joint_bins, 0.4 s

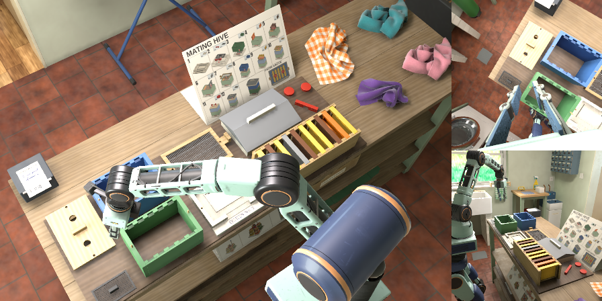R joints -40 27 10 83 -6 58 4, 433 437 1127, 15 16 -98, 73 -68 0, 32. Torso joints 405. Base. Camera -152 502 2403, 42 -30 -86, -56 -83 2

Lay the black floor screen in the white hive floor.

124 159 141 116 120 127 88 59 128 128 128 128
